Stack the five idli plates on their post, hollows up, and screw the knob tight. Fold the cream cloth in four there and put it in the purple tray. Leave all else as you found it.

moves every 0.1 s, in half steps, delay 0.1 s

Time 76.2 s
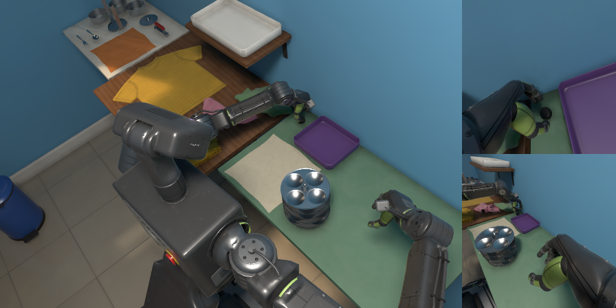C550 R555737383453586518536500593023t515520624i515574626m506543574r490540566l479539559e538694282 L518781521499600500445500416044t515483624i524423625m507423625r490460566l479461560e433737474

hold
L497498502
hold
R495498503
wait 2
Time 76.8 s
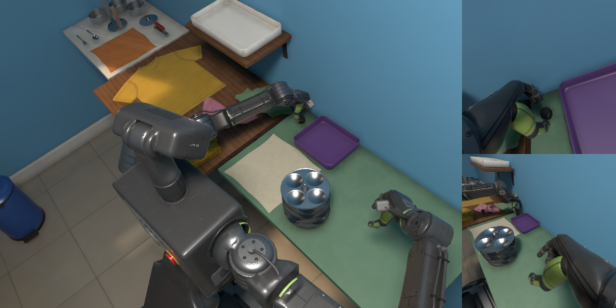C550 R555737383453586518536500593023t515520624i515574626m506543574r490540566l479539559e539694282 L518781521500600500446500416044t515483624i524423625m507423625r490460566l479461560e433737474

hold
L496510500
L492522503
L493528500
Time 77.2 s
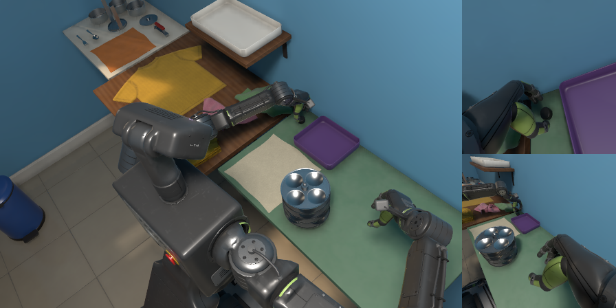C550 R555737383453586518536500593023t515520624i515574626m506543574r490540566l479539559e539694282 L518783522500600500446500416044t515483624i524423625m507423625r490460566l479461560e432738474

L497524499t500495500i500505500m500505500
L497518499
L497512499t500495500i500505500
L499506498t500496500i500505500m500505500
